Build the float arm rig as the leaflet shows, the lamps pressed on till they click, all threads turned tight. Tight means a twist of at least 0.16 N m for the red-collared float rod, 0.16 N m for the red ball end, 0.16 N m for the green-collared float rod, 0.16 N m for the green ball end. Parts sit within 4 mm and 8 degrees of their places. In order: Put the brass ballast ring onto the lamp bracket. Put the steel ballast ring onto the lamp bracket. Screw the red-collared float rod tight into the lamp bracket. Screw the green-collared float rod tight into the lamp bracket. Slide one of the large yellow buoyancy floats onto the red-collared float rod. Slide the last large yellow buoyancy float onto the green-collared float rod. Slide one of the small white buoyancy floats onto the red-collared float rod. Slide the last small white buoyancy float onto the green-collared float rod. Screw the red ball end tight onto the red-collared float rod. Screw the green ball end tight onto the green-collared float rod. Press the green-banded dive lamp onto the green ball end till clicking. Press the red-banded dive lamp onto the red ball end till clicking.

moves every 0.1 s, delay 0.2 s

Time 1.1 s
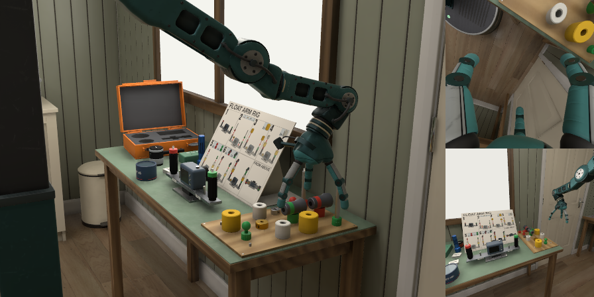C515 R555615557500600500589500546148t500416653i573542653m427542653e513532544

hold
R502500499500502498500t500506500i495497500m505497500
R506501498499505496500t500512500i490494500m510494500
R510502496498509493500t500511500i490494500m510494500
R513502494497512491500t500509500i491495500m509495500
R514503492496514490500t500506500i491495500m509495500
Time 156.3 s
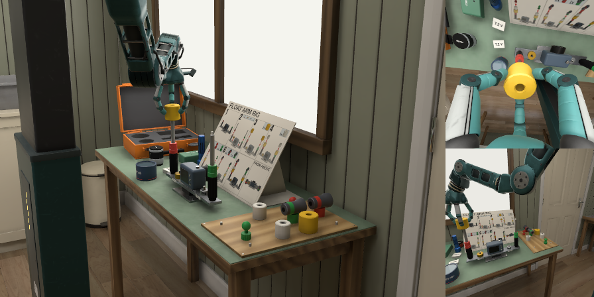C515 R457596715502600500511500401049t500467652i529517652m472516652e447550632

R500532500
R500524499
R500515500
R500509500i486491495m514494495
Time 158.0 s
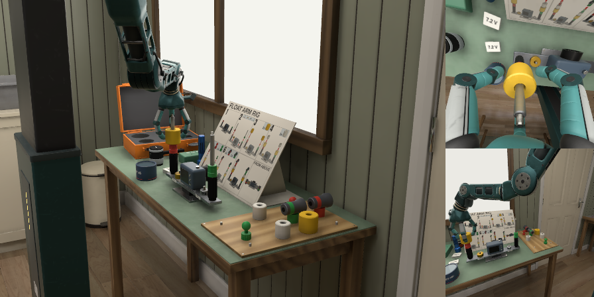C515 R457615714502600501511500401064t500459653i535520652m465520653e447550632

R500477500
R500464500
R501458500i501500500
R503463499
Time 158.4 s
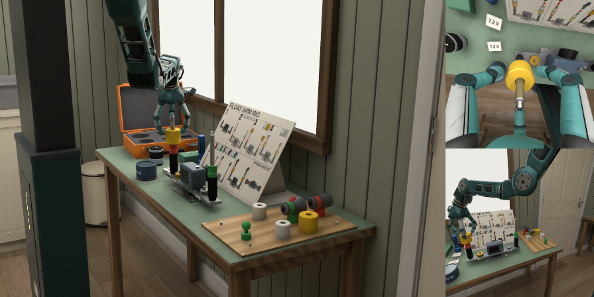C515 R457606714502600501511501401065t500459653i535520652m465520653e447551631

R507474497
R518485492501502499500
R531491486502504499500
R540496480502505499500
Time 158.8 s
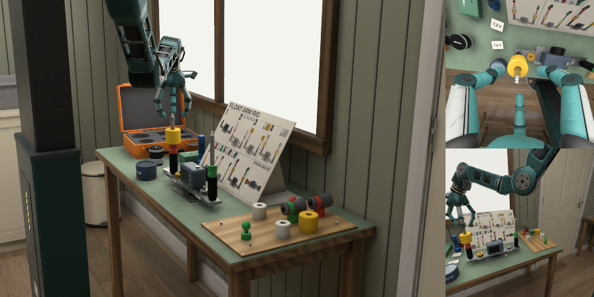C515 R461594713503600502510502400065t500459653i535520652m465520653e449551631

R545498476503505498500
R546500473503506498500
R545502472502506498500
R543502471502506498500
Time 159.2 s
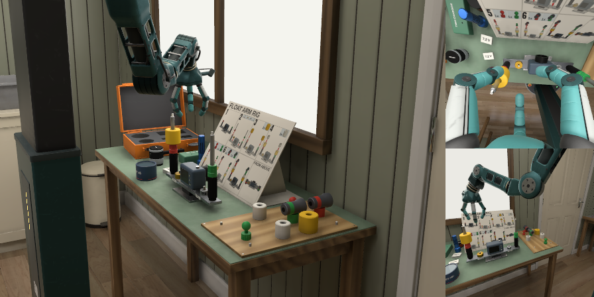C515 R479593703505600506502506400065t500459653i535520652m465520653e454554623

R542503470502506497500
R541503469501507497500
R541504468501507497500
R541505467501507498500
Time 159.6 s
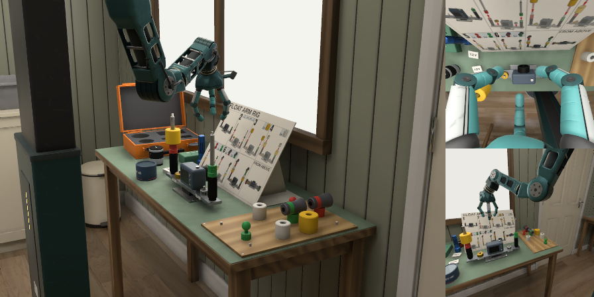C515 R497594691509599508493509401065t500459653i535520652m465520653e457557615

R539506466500506498500
R539506466499507498500
R538507466499507499500
R537509465499507499500
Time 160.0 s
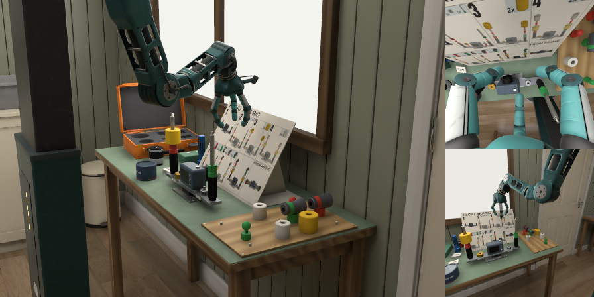C515 R514596676512599508484510402065t500459653i535520652m465520653e460558608

R536510464499507499500
R535510464499507500500
R535511463499507500500
R534512463498507501500
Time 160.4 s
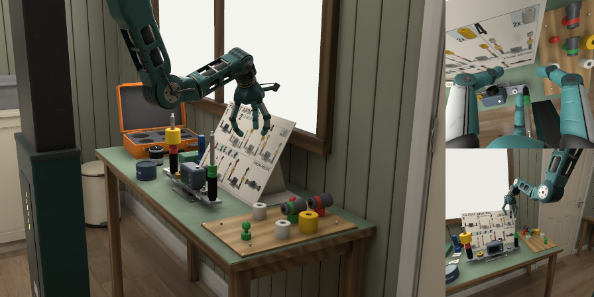C515 R527600663513599506475509404065t500459653i535520652m465520653e463558605

R533513462498507501500
R532512461499507501500
R530513459499507502500
R529514458499507503500
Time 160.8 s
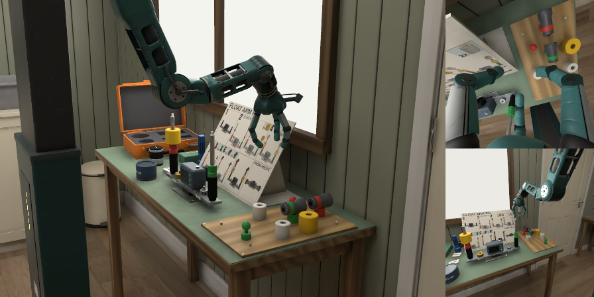C515 R543606644512599502464507407065t500459653i535520652m465520653e470557600

R527514458499507503500
R525514457499507503500
R523513456499507503500
R521513454499508504500
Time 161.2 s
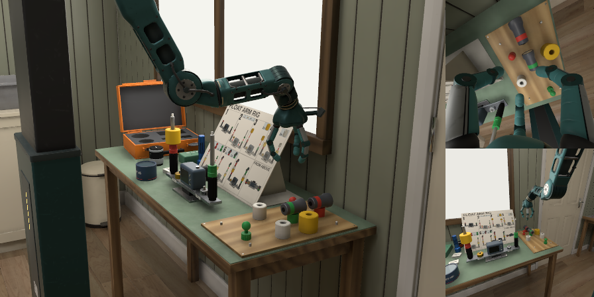C515 R554612626507600500454504411065t500459653i535520652m465520653e478554596

R517513456500507504500
R512512464500506503500
R508510474500504502500
R504505487
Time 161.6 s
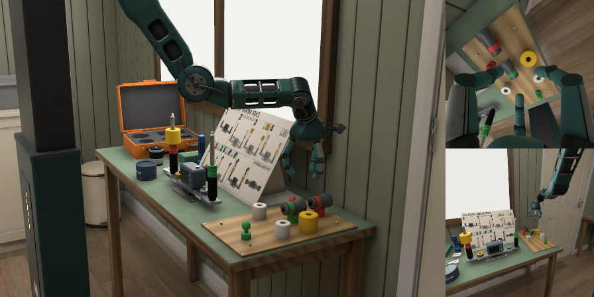C515 R562617608501600500445501416065t500459653i535520652m465520653e486550589

R501502496
hold
hold
hold
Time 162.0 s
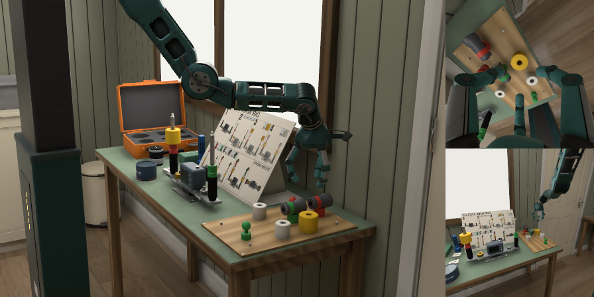C515 R563619604500600500444500417065t500459653i535520652m465520653e488549588

R500505500e499505500
R500513500e499514500
R500521500e500521500
R500525500e500523500
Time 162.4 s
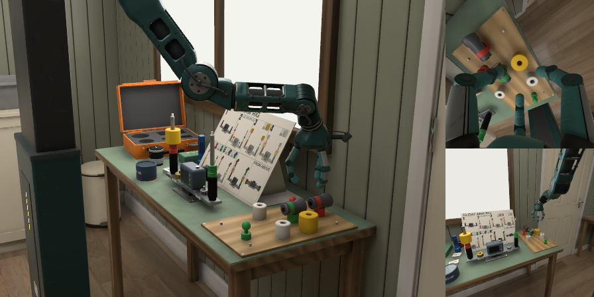C515 R563622604500600500444500417065t500459653i535520652m465520653e488551588

R500527500e501522500
R500525500e501521500
R500520500e500521500
R500514500e498522500
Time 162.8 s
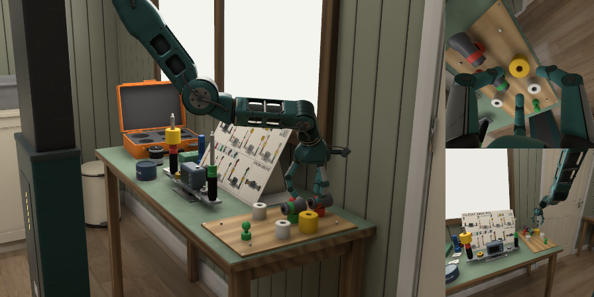C515 R562633604500600500444500417065t500459653i535520652m465520653e488561588

hold
hold
hold
hold
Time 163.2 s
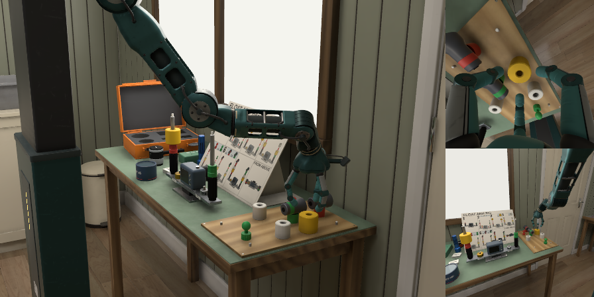C515 R563636604500600500444500417065t500459653i535520652m465520653e487567588

hold
R499509501500501500500
R499519501
R499524501
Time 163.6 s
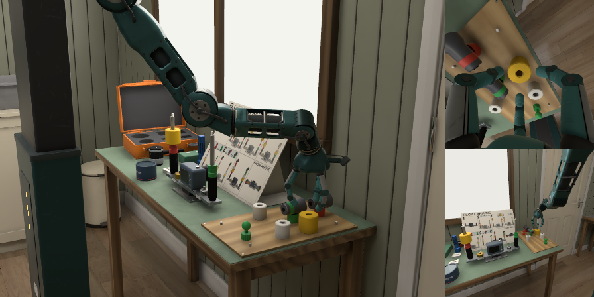C515 R562637604501600500443500418065t500459653i535520652m465520653e488566588

R500522500
R499517500
R500511500t500503500i498499500m503498500
R500507500i497498499m503498499
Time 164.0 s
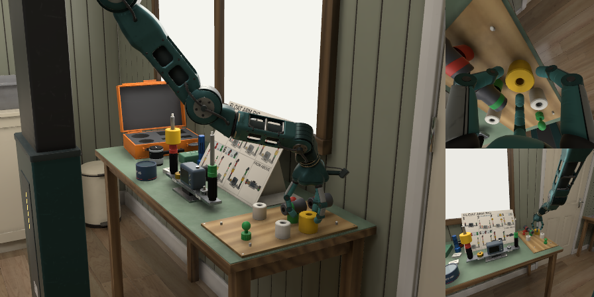C515 R562646605500600500443500418065t500459653i535520652m465520653e491564588

R499505500t500506499i492495498m508495498
R500503500t500501500i499500500m501499500
Rt500505499i495497499m506497499
Rt500499500i502501501m498501501
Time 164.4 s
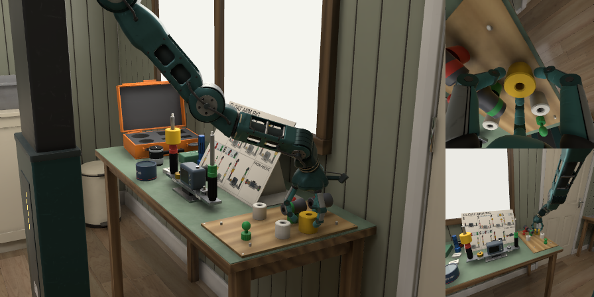C515 R562649605500600500443500418054t500464652i530518651m470517651e492563588

Rt500502501i499500501m501499501
Rt500499501i497498501m499501501
hold
Ri496498500
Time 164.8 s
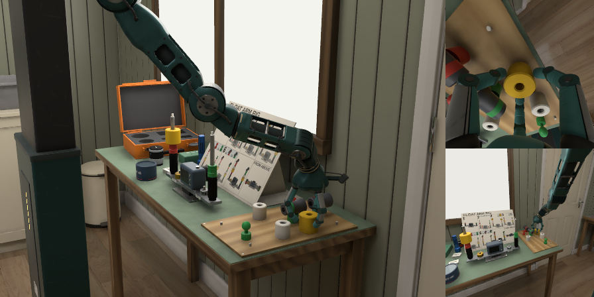C515 R562649605500600500443500418053t500465653i530517652m470517653e492563588

Rt500504499i498499499m504498499
Rt500508498i493496497m509495497
Rt500512496i488493495m514492495
Rt500512496i487493495m515492495
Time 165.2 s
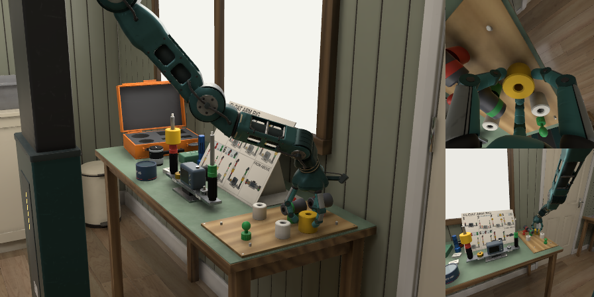C515 R562649605500600500443500418049t500466652i527516652m471517652e492563588

hold
hold
R500489501
R499478502
R494467508500499499500
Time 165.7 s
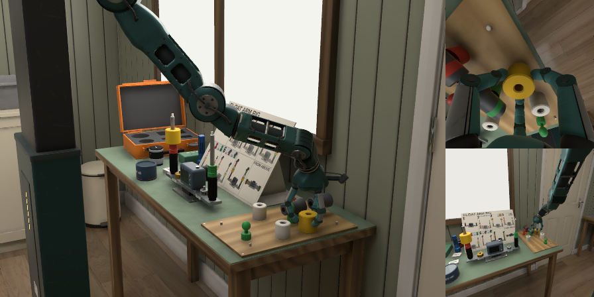C515 R562649605500600500443500418048t500467652i527515652m472516652e491564588

R487460515499498499500
R480458520499498498500
R476460523499497497500
R471464523499497497500
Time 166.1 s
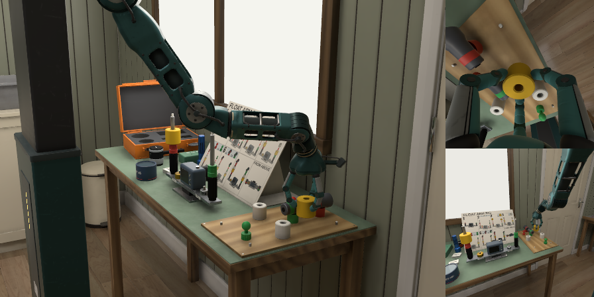C515 R559634609502600499445501417048t500467652i527515652m472516652e480570590

R469465523499497497500
R467467521500498498500
R465467520500498498500
R464468519500498498500
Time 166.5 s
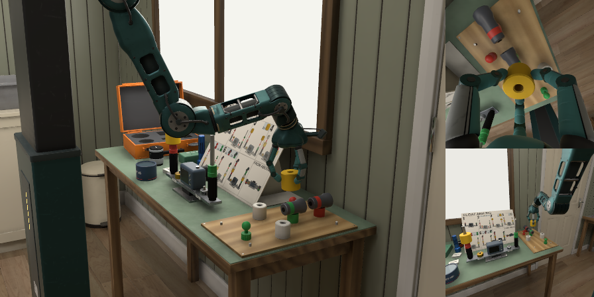C515 R547618619508600498448502414048t500467652i527515652m472516652e469576593

R463469519500497498500
R462471518
R461471516501498500500
R460472516501498500500
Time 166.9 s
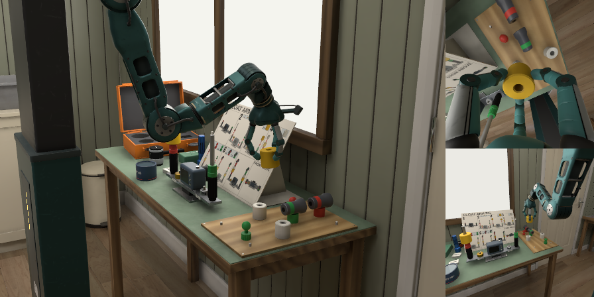C515 R531605627511599498451504413048t500467652i527515652m472516652e459578594

R459473516501498500500m514493495
R459474518501498502500m514493495
R459476519502498503500m514493495
R461478522501498504500m515493495
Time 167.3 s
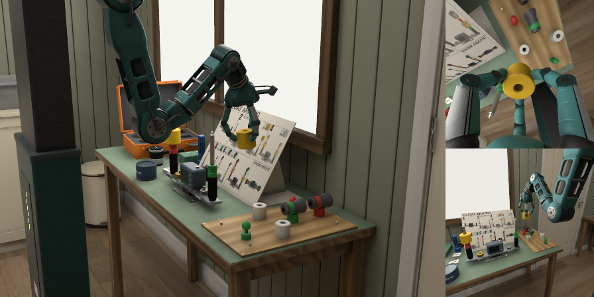C515 R514593634512599500454506412048t500467652i527515652m472516652e454579595

R463480524500497505500m515493495
R469484523500497506500m515493495
R477489519499498506500m515494495
R484495514499499505500m515494495
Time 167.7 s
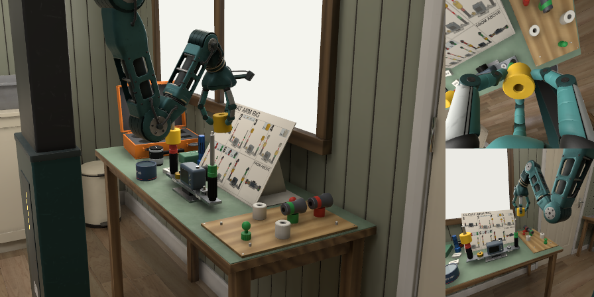C515 R498584643507600502457504410048t500467652i527515652m472516652e455578600

R490498509m515494495
R494500505500499502500m515494495
R497501502m515494495
R498501501499500501500i488494496m515494495
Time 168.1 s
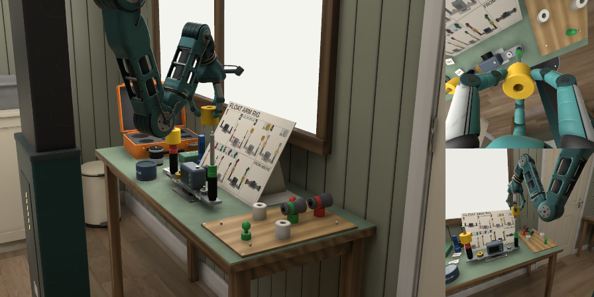C515 R491582648501600501458501409048t500467652i527515652m472516652e456577604

Ri488494496m515494495
Ri488494496m515494495
Ri488494496m515494495
R501501499i488494496m515494495
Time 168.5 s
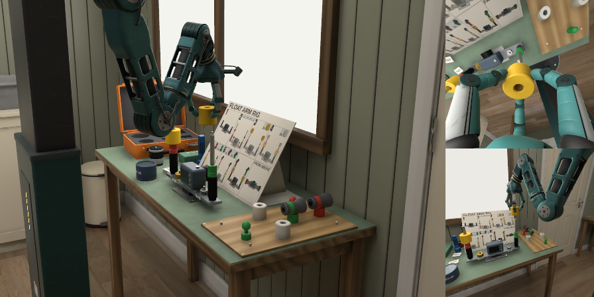C515 R490582649500600500458500409048t500467652i527515652m472516652e456577604

R503505499i488494496m515494495
R506509499501500500500i488494496m515494495
R507511499i488494496m515494495
R507513499i488494496m515494495
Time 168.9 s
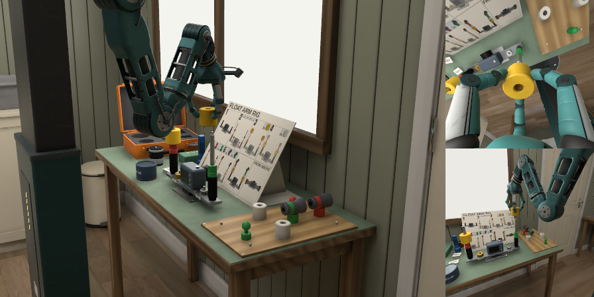C515 R492584649500600500458500409048t500467652i527515652m472516652e456578603

R504514499500500499500i488494496m515494495
R501515500i488494496m515494495
R500519500i488494496m515494495
R500524500i488494496m515495495
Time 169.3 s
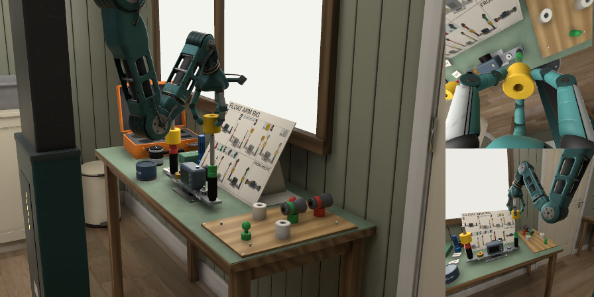C515 R493590648500600500458500409048t500467652i527515652m472516652e453579599

R500532499i488494496m515495495
R500537500i488494496m515495495
R500536500i488494496m516495495
R499532500i488494496m516495495
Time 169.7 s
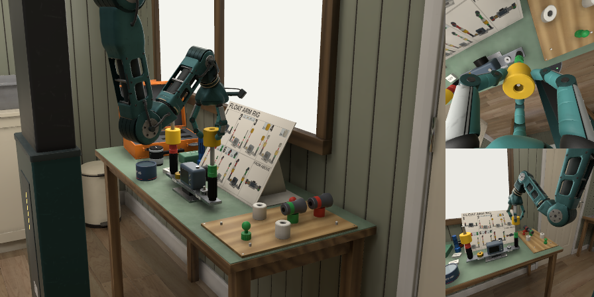C515 R494601648500600500458500409048t500467652i527515652m472516652e448580595

R500524500i488494496m516495495
R500516499i488494496m516495495
R500509499i488494496m516495495
R499506500t500508498i491495497m512496496
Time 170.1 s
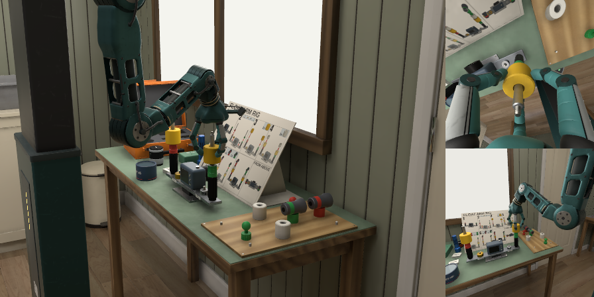C515 R494613648500600500458501409048t500467652i527515652m472516652e442581589

Rt500503499i497498499m504499499
Rt500499500i501500500m499500500
Rt500499500i501501500m499501500
Rt500498500i502501500m498501500
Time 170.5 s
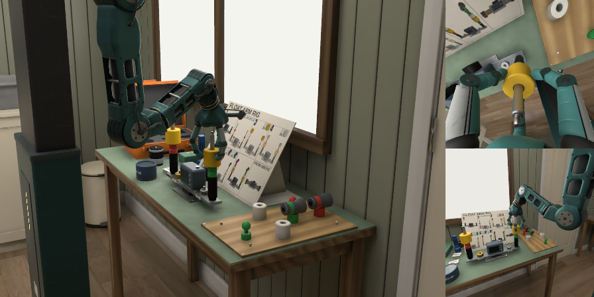C515 R493615648501600501458501409050t500466652i527516652m471517652e442581589

Rt500498500i502501500m498501500
Rt500495500i506503500m495503500
Rt500495500
Rt500497500
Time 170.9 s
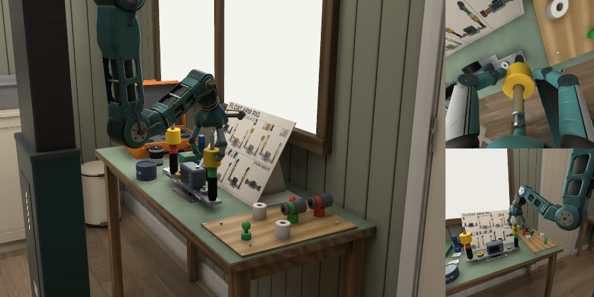C515 R493615648501600500458501409056t500463652i530517652m468518652e442581589

Rt500499500i502501500
hold
hold
R500489500
R500476500
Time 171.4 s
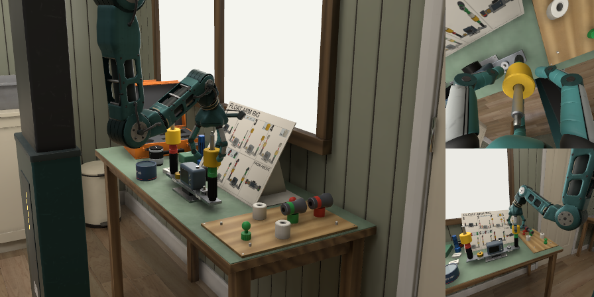C515 R493615648501600500458501409063t500460652i534520652m465520652e442581589

R501464500
R501458500t500502500i498499500m502499500
R501463498t500505500i497498500m504498500
R503475495
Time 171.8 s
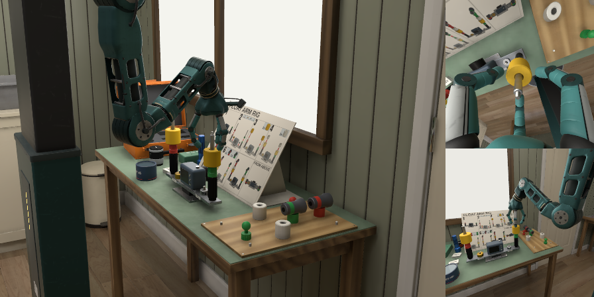C515 R493601648501600501458501409063t500460652i534520652m465520652e446580593

R508489485499500499500t500501500m502499500
R514501475499501498500t500505499i494496499m506496499
R521512466499501498500t500501500i500500501m501500500
R526520462498501497500t500505499i495497499m505497499
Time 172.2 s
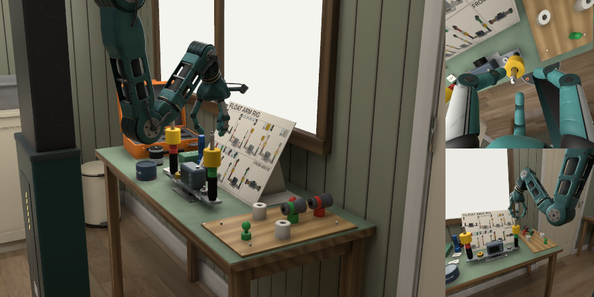C515 R497595643502600500458501409054t500464652i530518652m470518652e449580594

R529525464498502498500t500499501i502501501m498501501
R531528467499503499500
R533529470499503499500
R534530472499503499500t500499500
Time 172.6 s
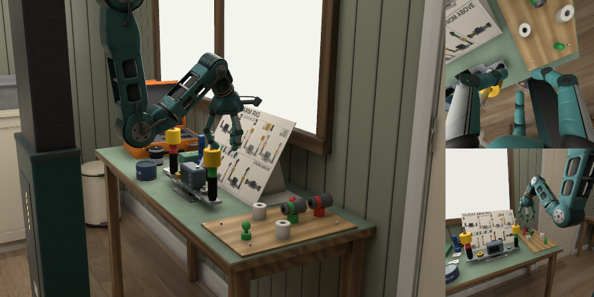C515 R509605627504600498455501411051t500466652i529517652m471517652e446580590

R534530473500503500500
R534529473500504500500
R534529471500505501500
R534529470501505501500
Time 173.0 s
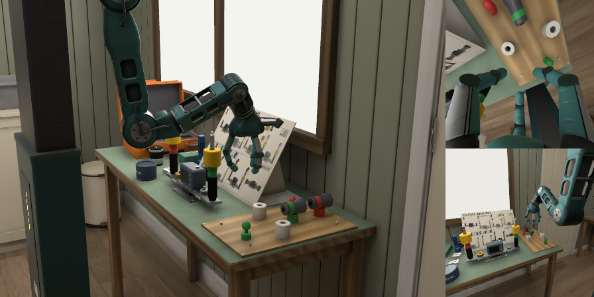C515 R521616617504600498452500413053t500465652i530518653m470517653e449580589

R532529470501505501500
R530528469501505501500
R525523472501504501500
R519518477501504500500
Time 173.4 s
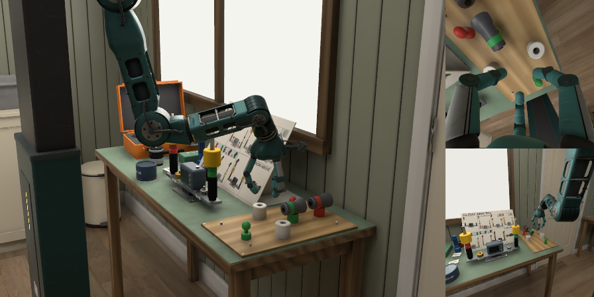C515 R537630602501600499444500417054t500465652i530518653m470518653e460578587

R512514484500503500500
R507509490
R504506494500501500500
R502504497
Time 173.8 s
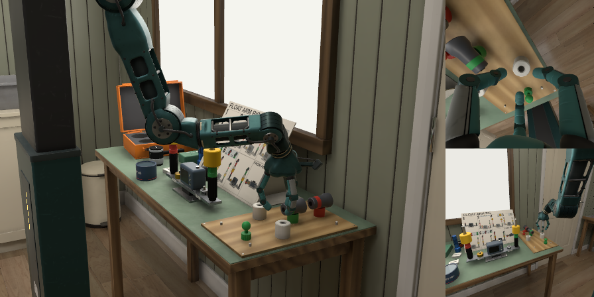C515 R542637595500600500441500419054t500465652i530518653m470518653e466577585

hold
hold
hold
R500510500499500500500
R501519501
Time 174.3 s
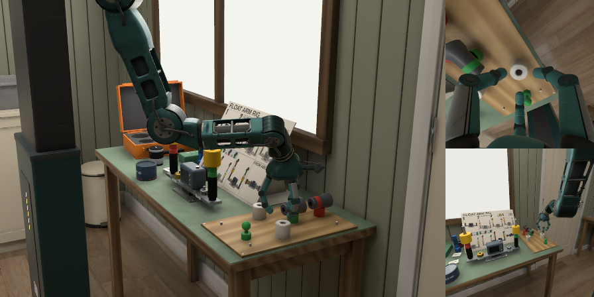C515 R543638594500600501440501420054t500465652i530518653m470518653e467576585

R501523501
R500522500
R500518500
R500512500t500503500i497499500m503498500
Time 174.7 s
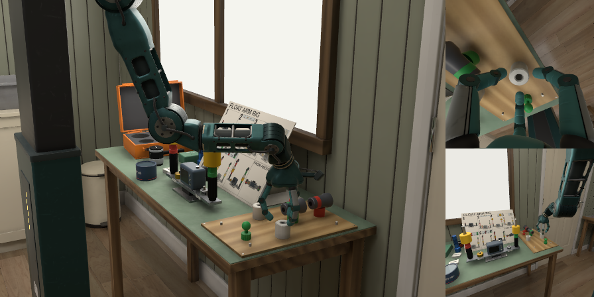C515 R543645594500600500441500420054t500465652i530518653m470518653e468576585

R500507500i497498499m503498499
R500504500t500506498i492495497m508495497
R500502500t500501500i499499500m501499500
Rt500504499i495497499m505497499
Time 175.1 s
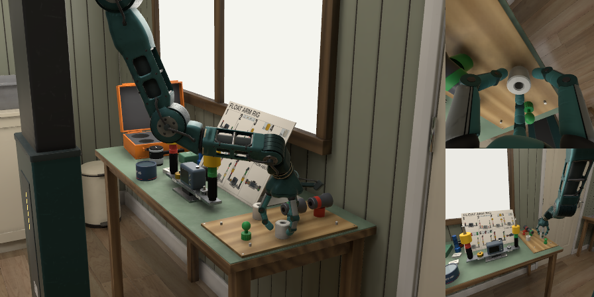C515 R543650594500600500441500420048t500468652i528516652m472516652e469576585

Rt500499501i502501502m498501502
R500500500t500502500i497498500m503498500
Rt500500501i500500501m500500501
Rt500504500i497498500m504498500
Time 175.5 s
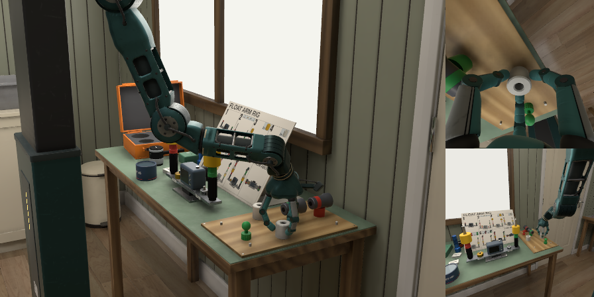C515 R543651594500600500441500420041t500471652i524514652m476514652e469576585

Rt500504500i497498500m504498500
Rt500502500i496498500m501499500
Rt500503499i496498498m504497498
Rt500507497i491495496m510494496
Rt500511495i487492493m514492493
Ri487493494
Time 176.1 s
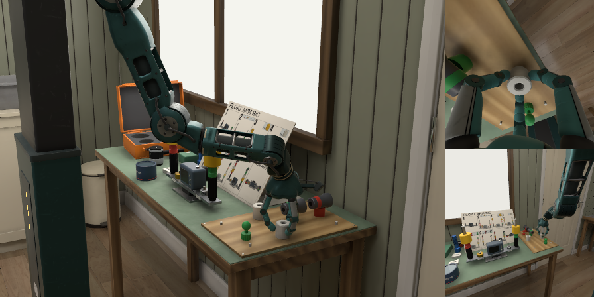C515 R543650594500600500440500420037t500473652i523513652m477513652e469576585

Rt500510496
hold
Rm513493495
hold
R500498500
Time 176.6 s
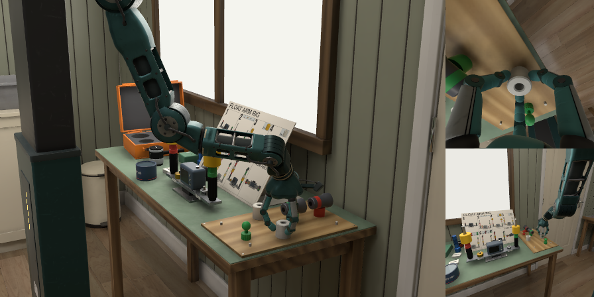C515 R543651594500600500440500420036t500473652i522513652m478513652e469576585

R500490501
R499479504500499500500
R498469513499497499500
R496463523499496498500
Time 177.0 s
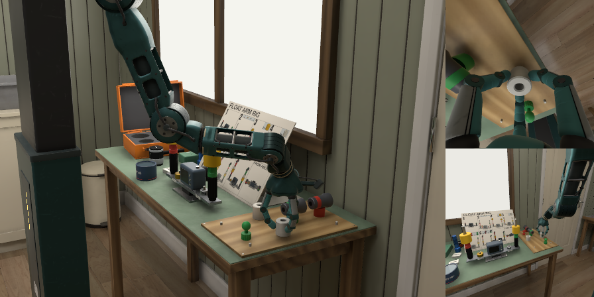C515 R543646595500600500441500419036t500473652i522513652m478513652e468576585

R492463532499494498500
R490465537499493498500
R487469540499492498500
R485471541500492497500
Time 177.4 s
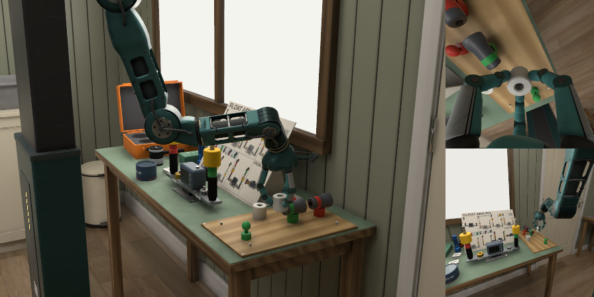C515 R540631607504600498448500415036t500473652i522513652m478513652e463577588

R483472542500493497500
R481474542500493498500
R480475542501492498500
R478477541501492498500
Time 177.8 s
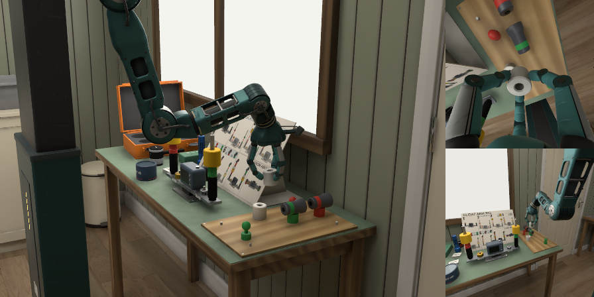C515 R534619625508600498457502410036t500473652i522513652m478513652e460578593

R477478542501492499500
R475479542501492499500
R474480542502492499500
R473482541502492500500
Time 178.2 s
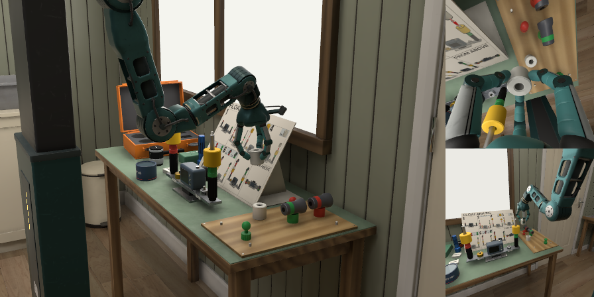C515 R524609643511599500469503405036t500473652i522513652m478513652e458578597

R472483541501492501500
R471484541501492501500
R471485541501492501500
R470486540501493502500
